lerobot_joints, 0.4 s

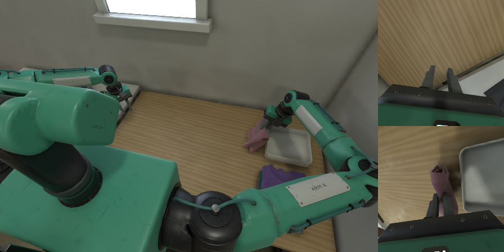R joints 77 60 -87 80 106 -73 17, 636 -394 119, 0 38 -93, -1 -93 -38, 10. L joints 99 57 -109 108 96 -72 -85, 552 283 163, -1 -12 -99, -72 69 -8, 28. Torso joints 627. Base. Camera -28 -255 871, 60 22 -77, 28 -96 -5
{"right_j1.pos": 76.7, "right_j2.pos": 59.6, "right_j3.pos": -87.1, "right_j4.pos": 80.4, "right_j5.pos": 106.2, "right_j6.pos": -72.9, "right_j7.pos": 16.8, "right_grip.pos": 9, "left_j1.pos": 98.6, "left_j2.pos": 56.7, "left_j3.pos": -109.5, "left_j4.pos": 108.0, "left_j5.pos": 95.6, "left_j6.pos": -71.6, "left_j7.pos": -85.0, "left_grip.pos": 26, "t1.pos": 627.0, "forward.pos": 0.0, "left.pos": 0.0, "turn_left.pos": 0.0}

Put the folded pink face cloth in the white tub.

{"right_j1.pos": 76.8, "right_j2.pos": 60.7, "right_j3.pos": -86.3, "right_j4.pos": 77.8, "right_j5.pos": 106.6, "right_j6.pos": -74.8, "right_j7.pos": 14.0, "right_grip.pos": 5, "left_j1.pos": 98.6, "left_j2.pos": 56.7, "left_j3.pos": -109.5, "left_j4.pos": 108.0, "left_j5.pos": 95.6, "left_j6.pos": -71.6, "left_j7.pos": -85.0, "left_grip.pos": 26, "t1.pos": 627.0, "forward.pos": 0.1, "left.pos": 0.0, "turn_left.pos": 0.0}
